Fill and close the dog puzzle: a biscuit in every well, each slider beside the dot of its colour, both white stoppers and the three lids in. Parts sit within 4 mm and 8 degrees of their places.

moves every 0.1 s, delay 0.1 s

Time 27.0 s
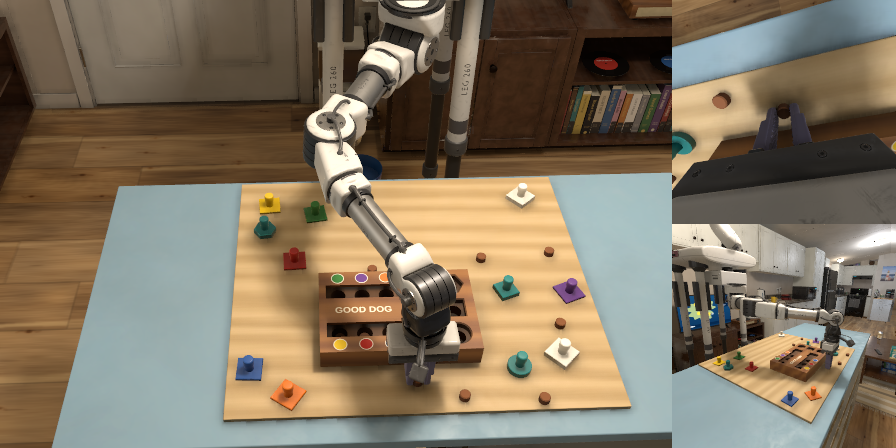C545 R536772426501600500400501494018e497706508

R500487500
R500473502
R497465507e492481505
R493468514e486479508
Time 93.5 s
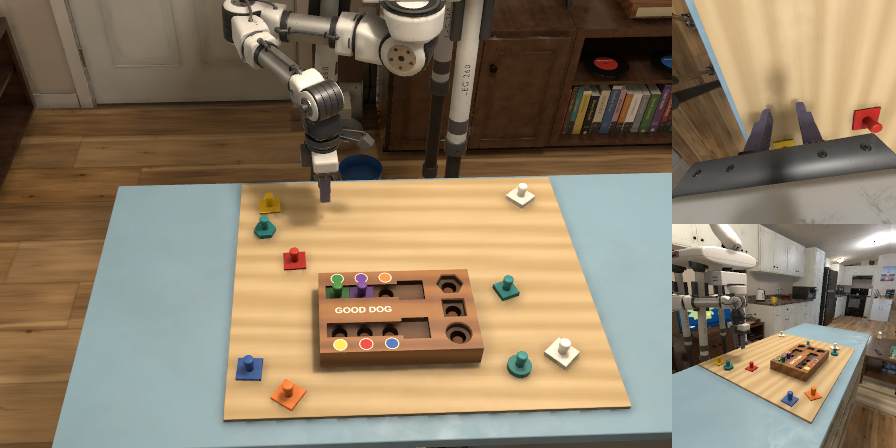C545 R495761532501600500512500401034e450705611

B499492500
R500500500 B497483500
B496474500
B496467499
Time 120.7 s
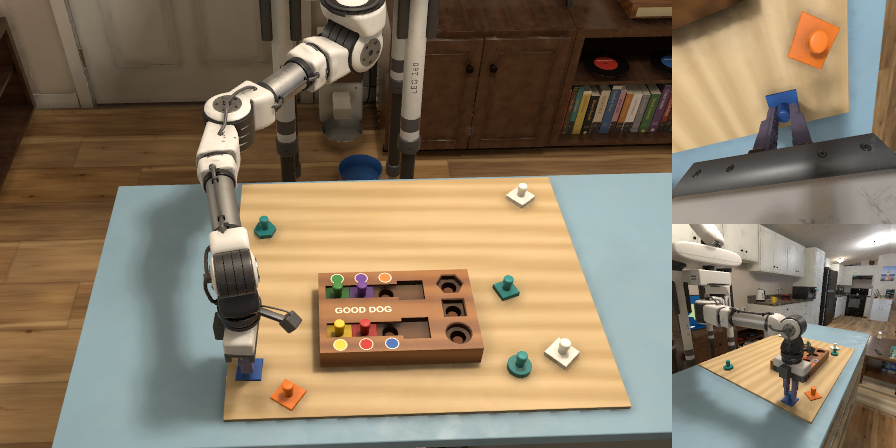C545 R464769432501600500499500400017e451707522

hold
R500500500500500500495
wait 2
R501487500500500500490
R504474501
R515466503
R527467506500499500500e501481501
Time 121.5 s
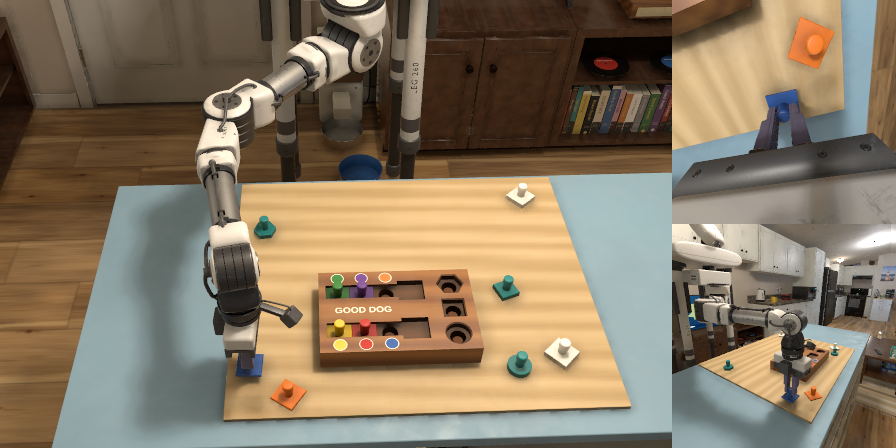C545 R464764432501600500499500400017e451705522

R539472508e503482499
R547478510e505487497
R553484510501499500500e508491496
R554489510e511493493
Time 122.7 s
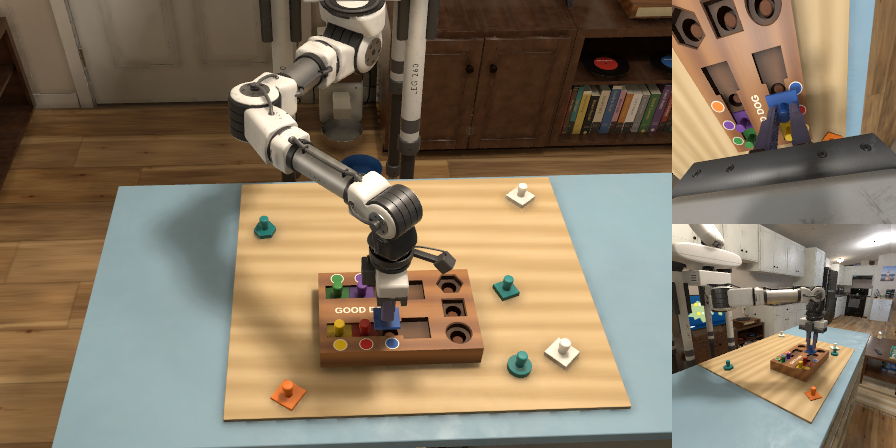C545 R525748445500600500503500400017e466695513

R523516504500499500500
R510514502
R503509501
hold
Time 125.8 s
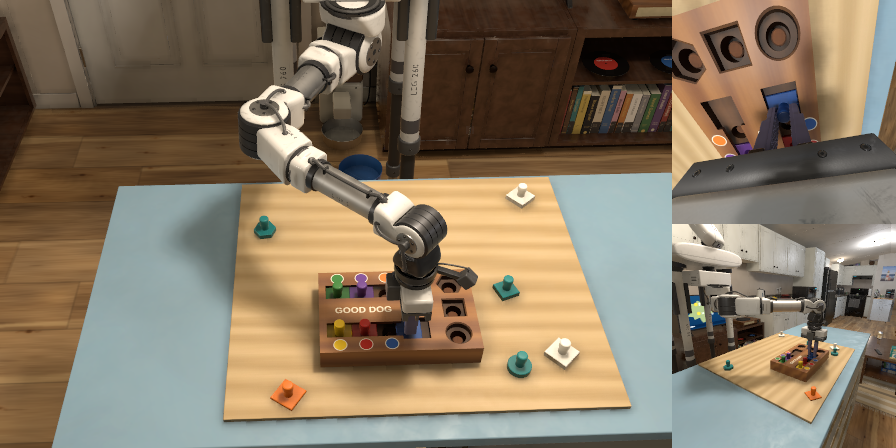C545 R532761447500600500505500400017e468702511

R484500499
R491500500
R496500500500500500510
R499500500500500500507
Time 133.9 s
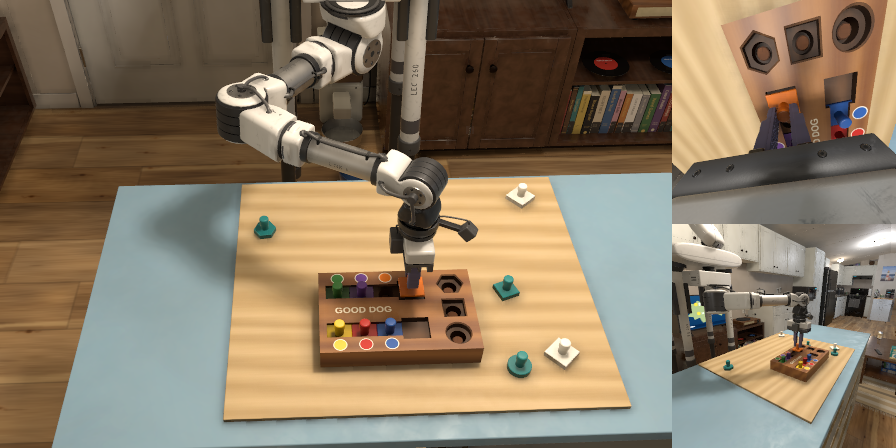C545 R535756468500600500504500400017e458698517

R500506500
R500506500
R500506500
R500506500
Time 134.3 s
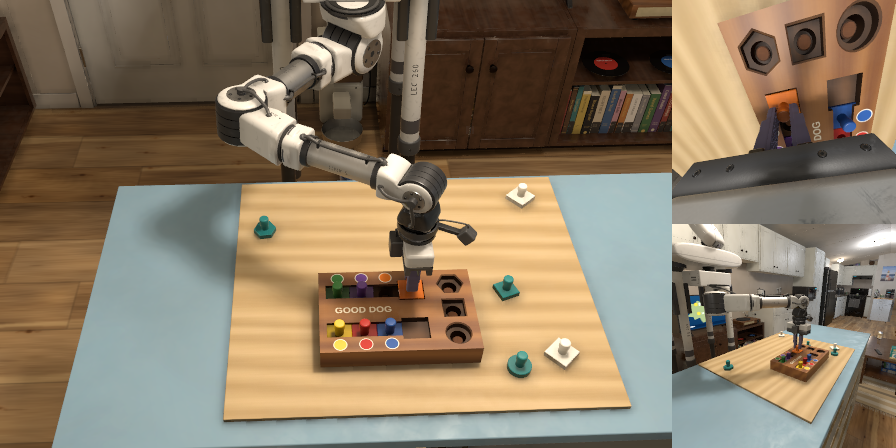C545 R535758468500600500504500400017e458699517

R500506500
R500506500
R500504500
R500500500
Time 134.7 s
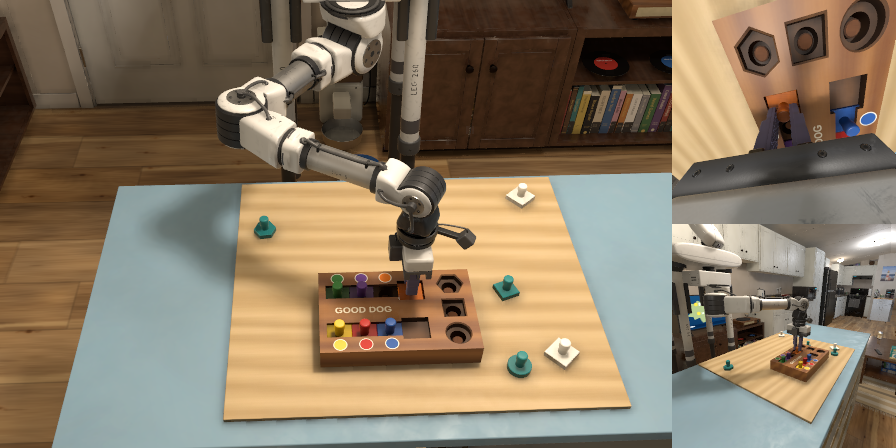C545 R535760468500600500504500400017e458701517

hold
hold
hold
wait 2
R495500500
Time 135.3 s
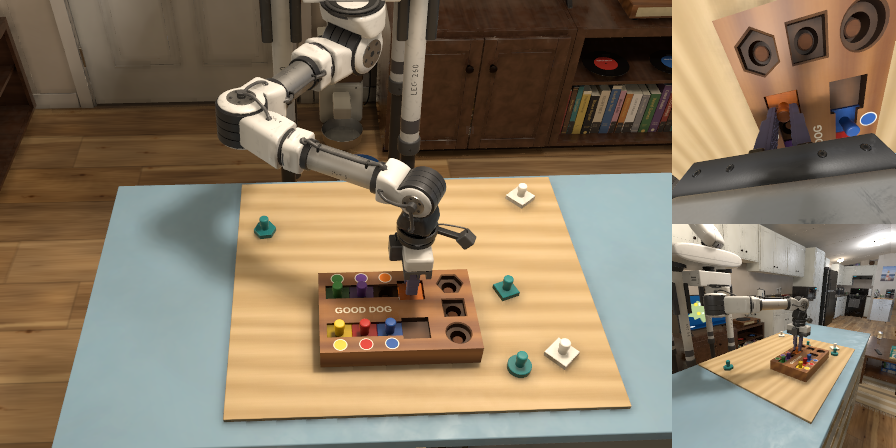C545 R535760468500600500504500400017e458701517

R489500499
R482500499
R478500499
R479500499
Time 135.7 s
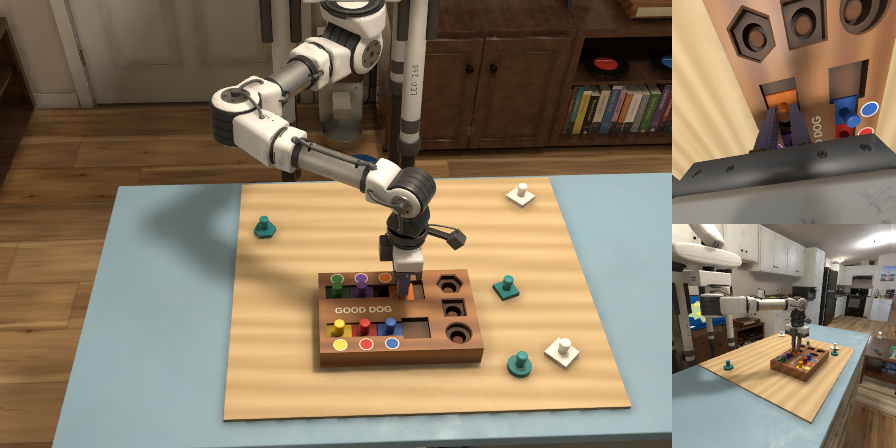C545 R529760468500600500504500400017e455701519

R484500499
R491500500
R495500500500500500510
R498500500500500500507e499497501
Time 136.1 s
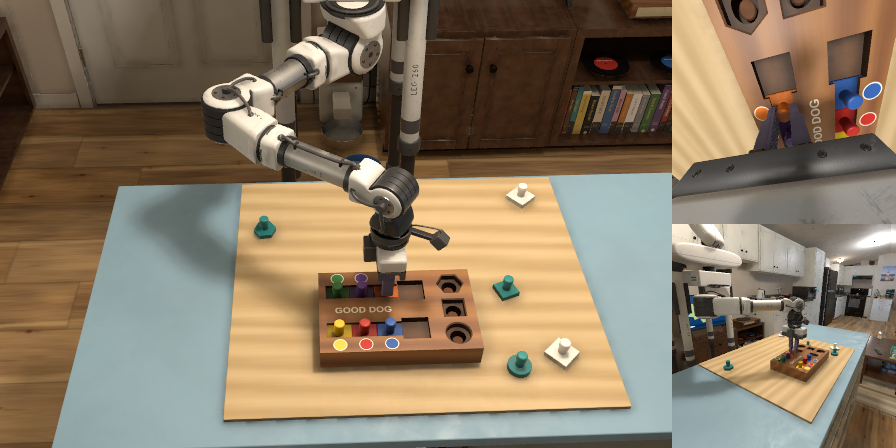C545 R524760468500600500504500400017e451702522

Re501495500
hold
hold
hold
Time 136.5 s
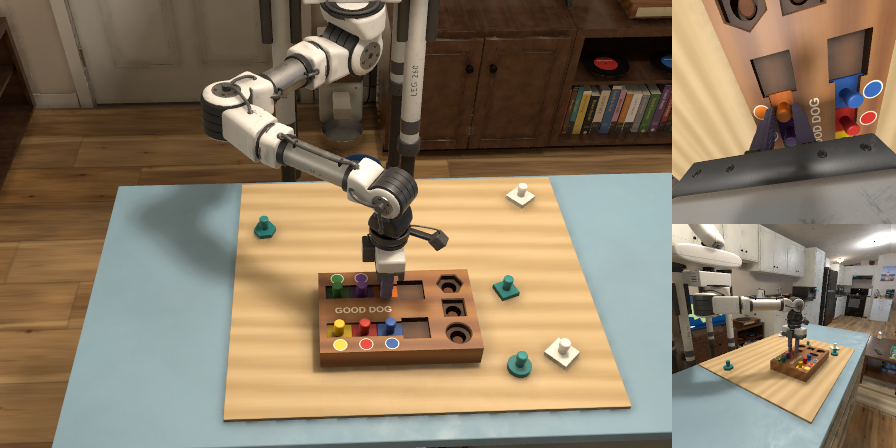C545 R523760468500600500504500400024e451701523

hold
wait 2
R502488500
R506476498500499500510
R520475492500496500500
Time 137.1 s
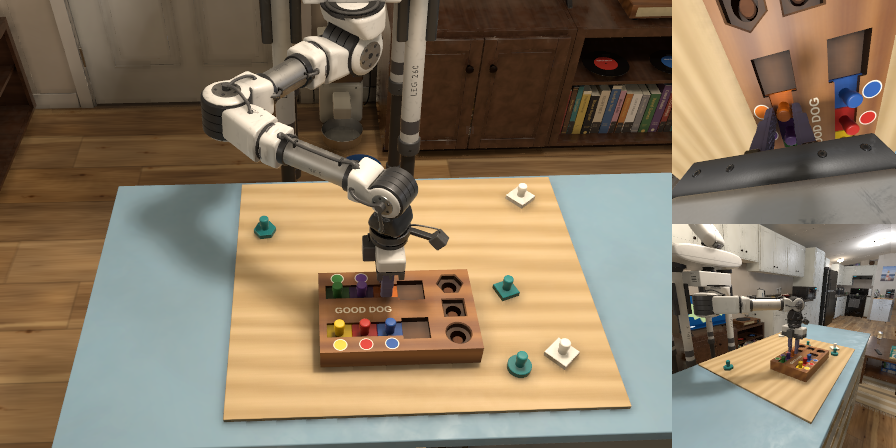C545 R524759468500600500504500400024e451700523

R536483487500492500500
R548492483500488500500e541496473
R552497481500486500500e548497472
R553500480500486500500e550499475
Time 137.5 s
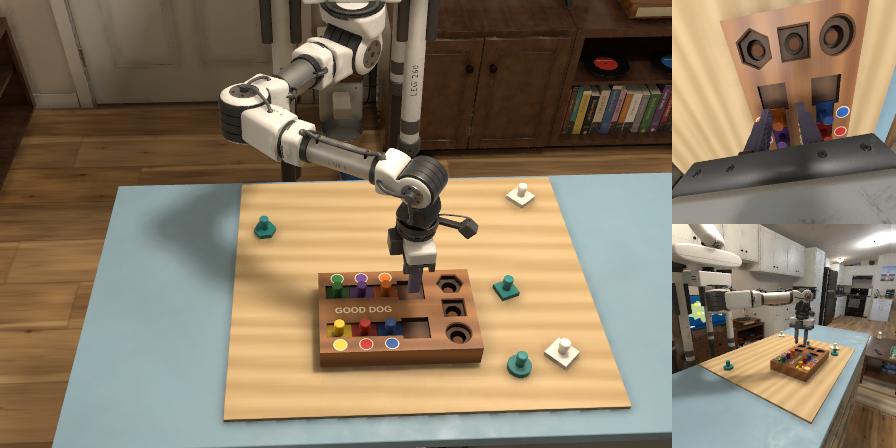C545 R537751463500600500515500401034e462697515

R554501480500486500500e552503478
R554501480500486500500e555502481
R554502480499486499500e555501485
R554503480499486499500
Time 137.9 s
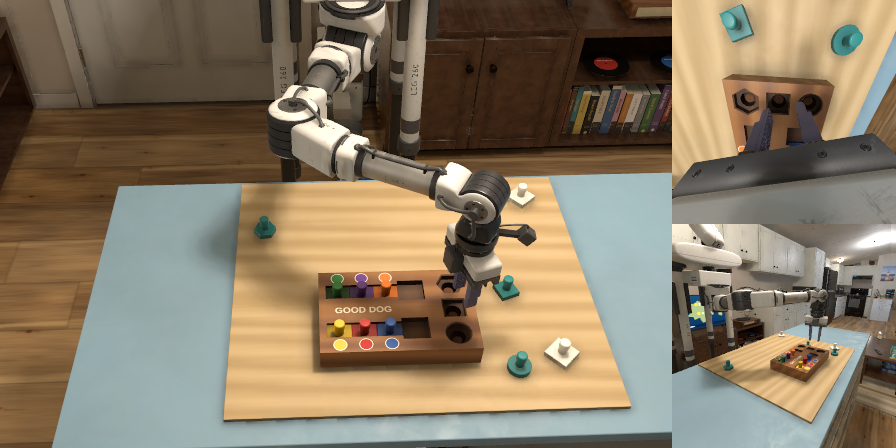C545 R559751455500600501535501406034e485697505

R554503480499485499500
R554506480499485500500
R552508479499486500500
R547511482499486500500
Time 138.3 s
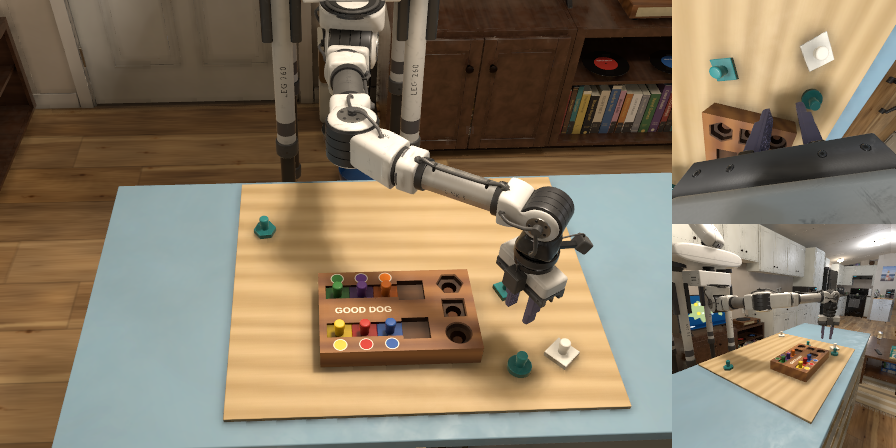C545 R582753447500600501554501416034e511700502

R538513485499487499500
R525514490499490500500
R513513494499494500500
R505508496
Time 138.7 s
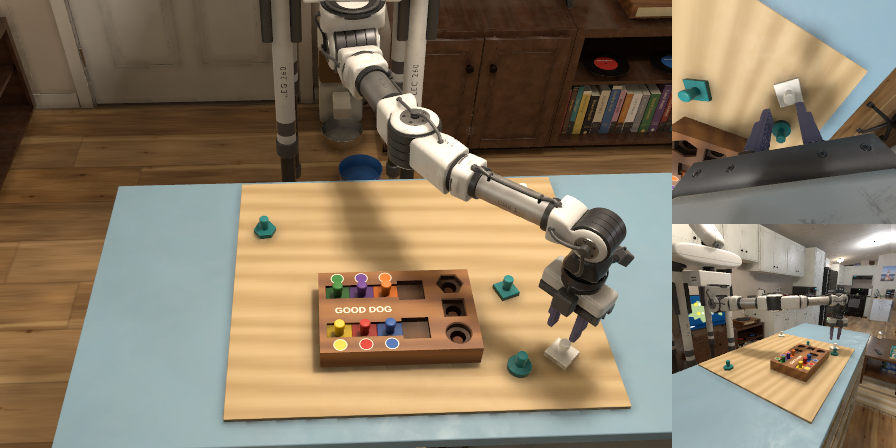C545 R598757441500600501568501427034e536703506

hold
hold
R500500500500500500500
hold
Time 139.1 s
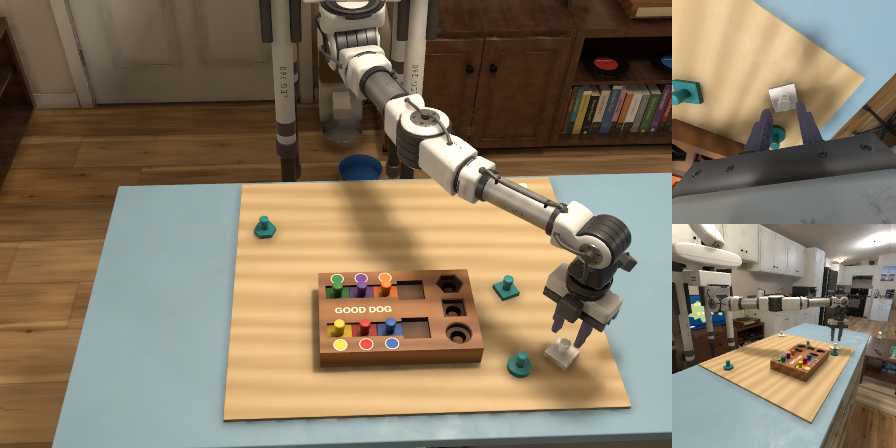C545 R600760440500600500570500429034e539704507

hold
hold
R500508500500499500500
R500517499500498500495
R500520499
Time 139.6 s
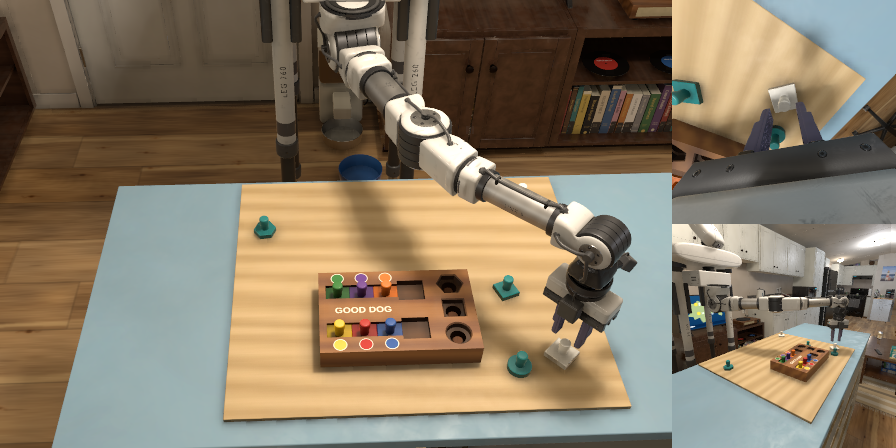C545 R600761440500600501570501429034e539705507

R500516500e499505500
R500510500
R500505500
hold
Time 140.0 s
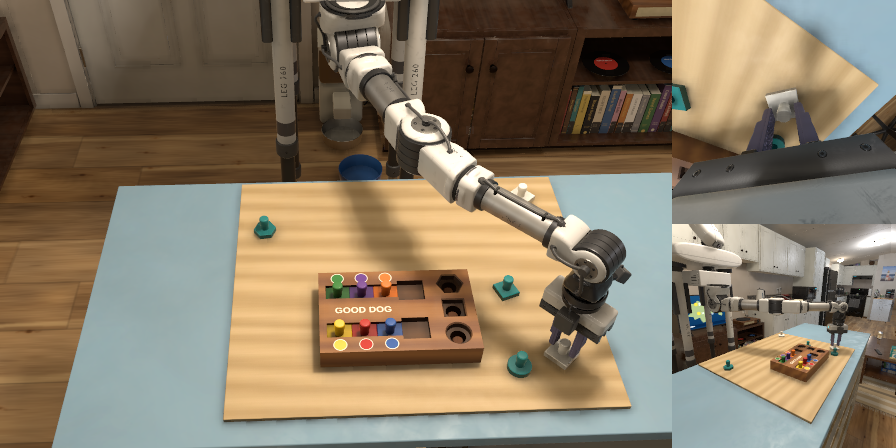C545 R600767440500600501571501430029e539707507

hold
R500499500500500500485
hold
R500500500
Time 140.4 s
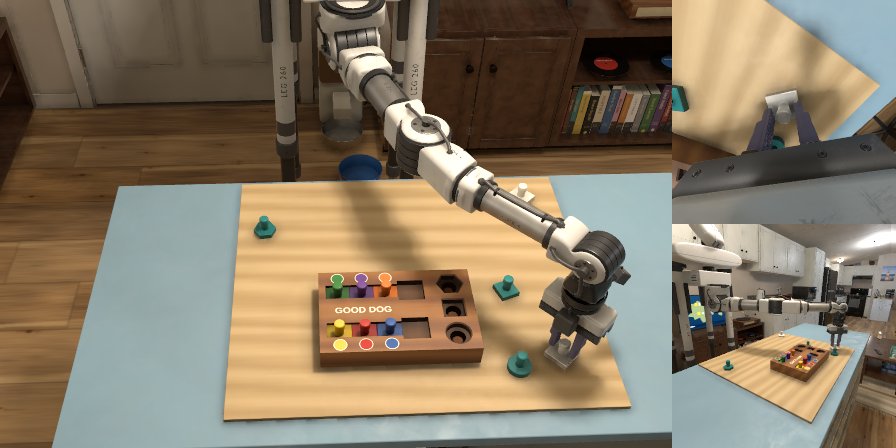C545 R600768440500600501571501430029e539708507

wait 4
R500500500500500500495
hold
hold
R499487500500500500490
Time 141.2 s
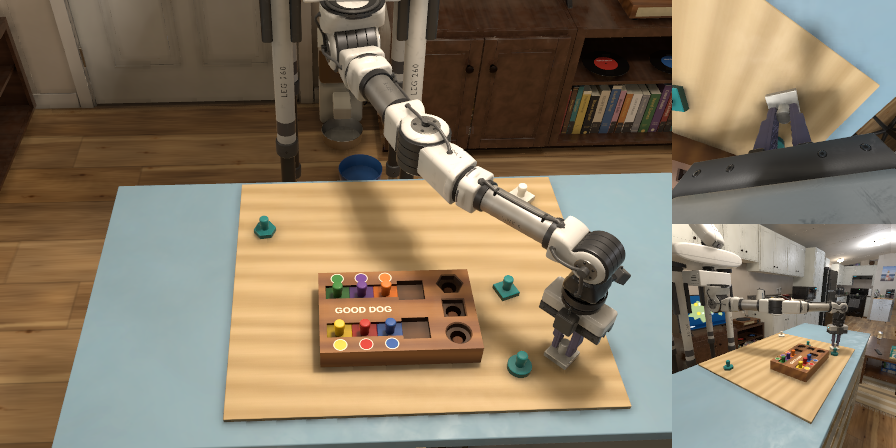C545 R600768440500600501571501430017e539708507

R495474501500501500500
R484468502500505500500
R471471503500510500500e458483490
R458477504500514500500e445485489
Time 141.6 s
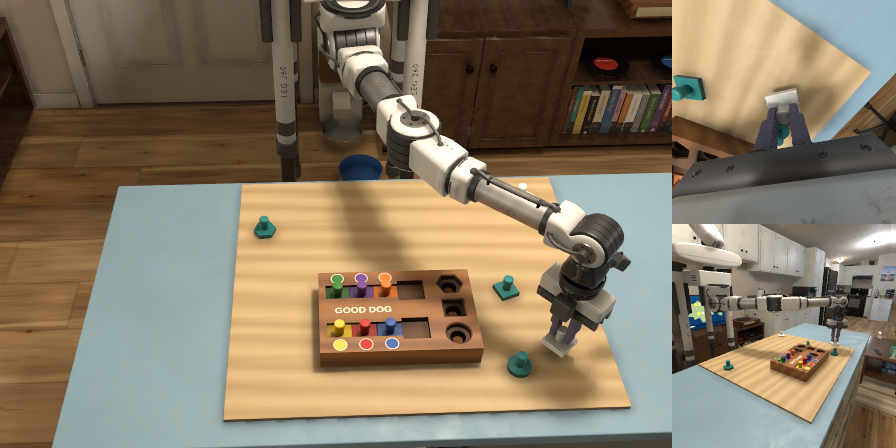C545 R595758441500600500568500427017e534704505

R450484506501516500500e440489492
R447491506501517500500e441493496
R446495506501517500500e443496500
R446499506501517500500e445498504
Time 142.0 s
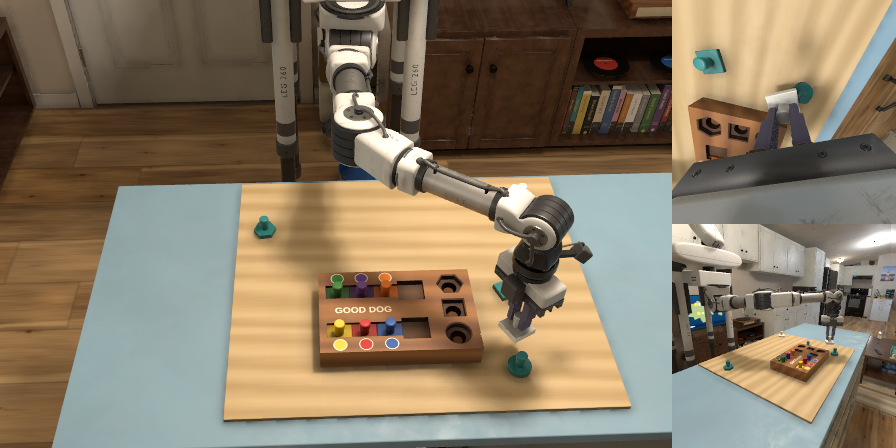C545 R575752443500600500549500413017e509699502

R446500506501517500500e448500507
R446502506500517500500e451499509
R447502506500517501500e454498512
R451503506501517501500e461500512
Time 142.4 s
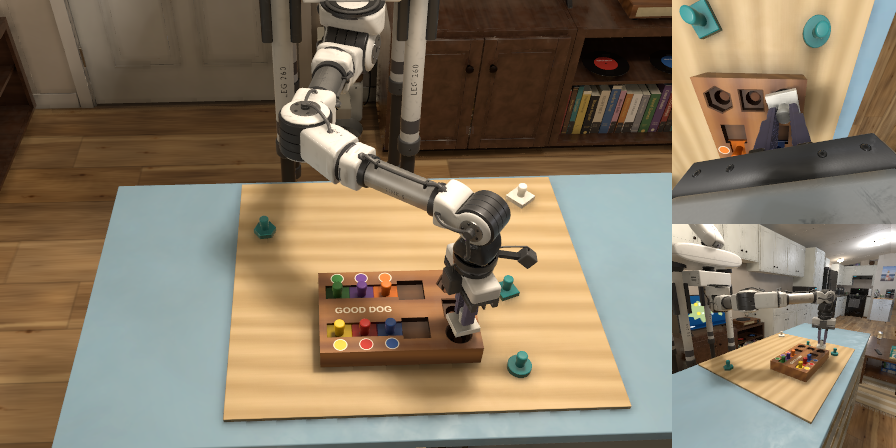C545 R552752445500600500526500403017e487698505

R459505505501516500500e468502511
R471506503500512500500
R482506502500507500500
R492504501500503500500
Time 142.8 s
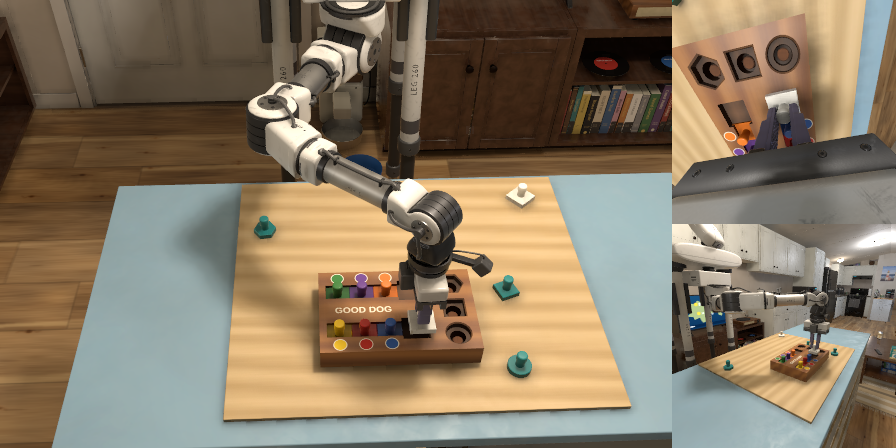C545 R537754447500600500506500400017e472698509

hold
hold
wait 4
R500501500
R500503500500499500500
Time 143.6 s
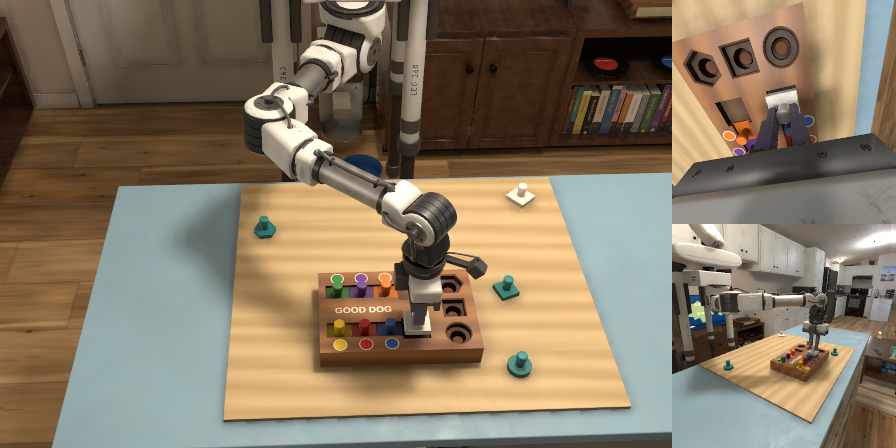C545 R536754447500600500505500400017e471699510

R500505500
R500506500
R500506500
R500506500
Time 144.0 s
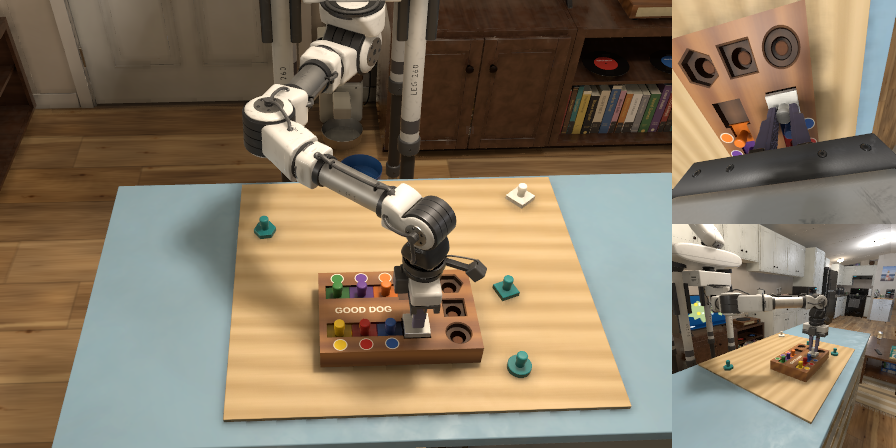C545 R536757447500600500506500400017e471700510

R500506501
R500506501
R500506500
R500506499
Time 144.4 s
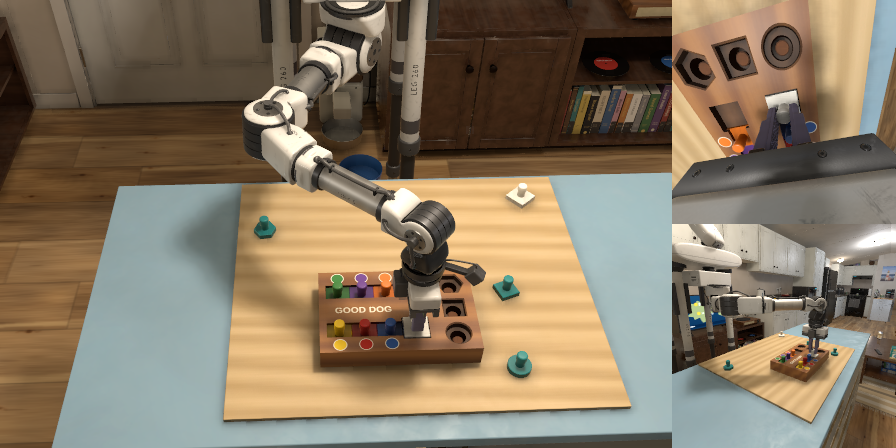C545 R536759447500600500505500400017e470702510

R500505500
R500500500
hold
hold
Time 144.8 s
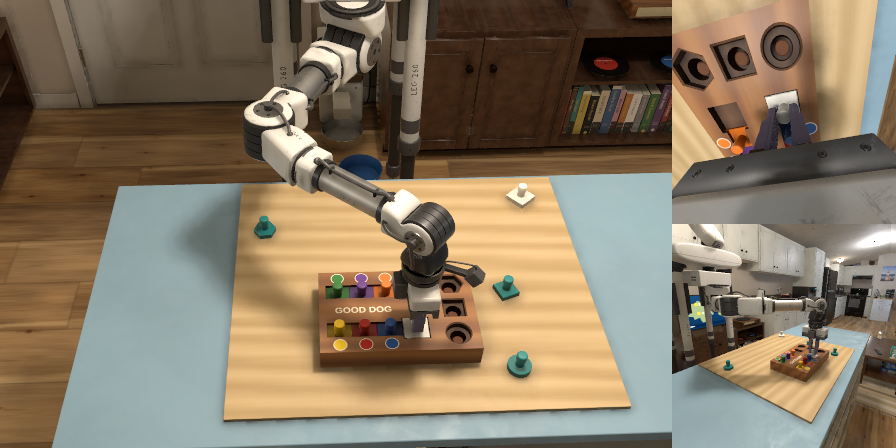C545 R536760447500600500505500400017e470702510

hold
hold
hold
R500500500500500500510
R500500500500500500507
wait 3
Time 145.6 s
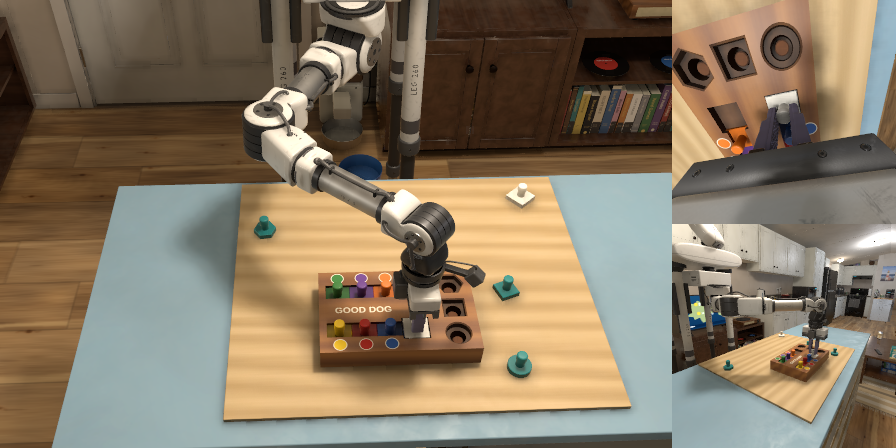C545 R536760447500600500505500400023e470702510

hold
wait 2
R501487500
R503475503500500500510
R511473516500497500500
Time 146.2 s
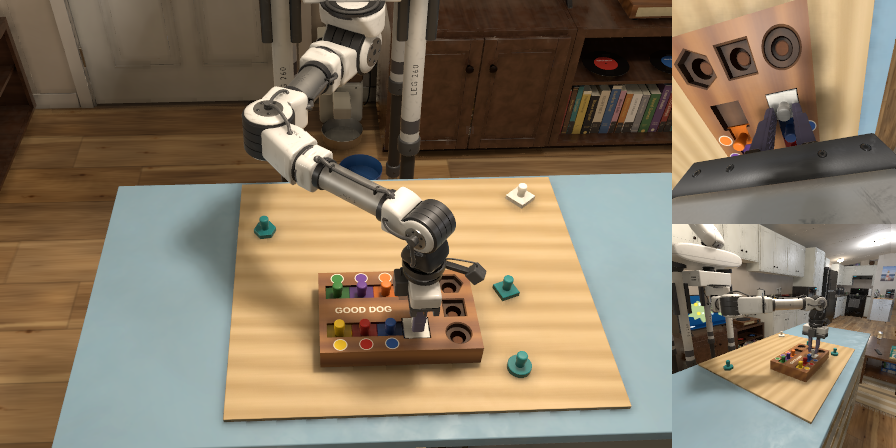C545 R536756447500600500505500400024e470702510

R519481530500494500500e498488502
R527490539500492500500e498491502
R530496544500491500500e499496501
R532500546501490500500e503498499
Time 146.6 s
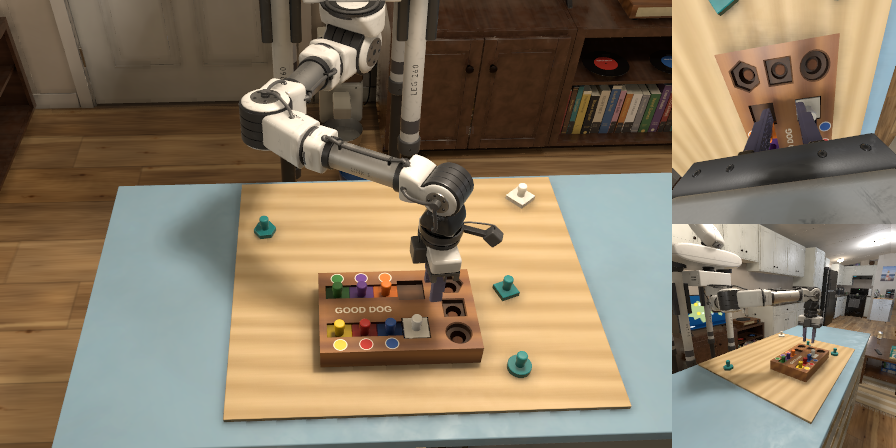C545 R545749460500600500514500401034e470697511

R532500546501491500500e505498498
R532500546500491500500e509498496
R532500547500490500500e512498495
R532500547501490500500e515498494
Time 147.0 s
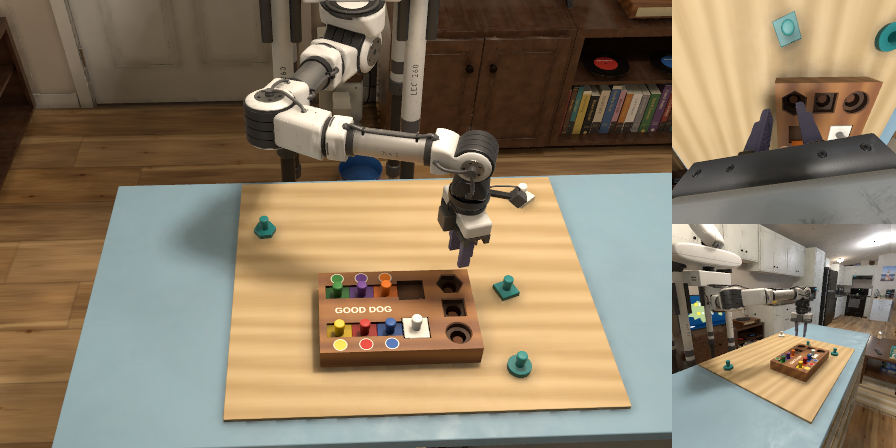C545 R558749480500600500528500404034e472696510

R532500546501491500500e518498493
R532500545500491500500e522498492
R532500546500490500500e524497492
R532501546501490500500e527497492
